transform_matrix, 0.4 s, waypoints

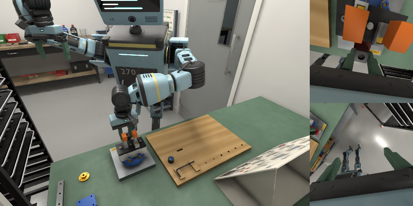R 410 -257 410, 0 0 -100, 0 -100 0, 110. L 506 64 93, 0 0 -100, 60 -80 0, 30. Base. Camera 1008 296 603, -83 -16 -53, -19 98 0
right matrix: 1.000 0.000 0.003 0.410 0.000 -1.000 0.001 -0.257 0.003 -0.001 -1.000 0.410; gripper: 0.110
left matrix: 0.804 0.595 0.003 0.506 0.595 -0.804 0.003 0.064 0.004 -0.001 -1.000 0.093; gripper: 0.030
base: 0.000 0.000 0.000

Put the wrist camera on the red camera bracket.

left matrix: 0.804 0.594 0.002 0.506 0.594 -0.804 0.003 0.064 0.004 -0.001 -1.000 0.087; gripper: 0.000
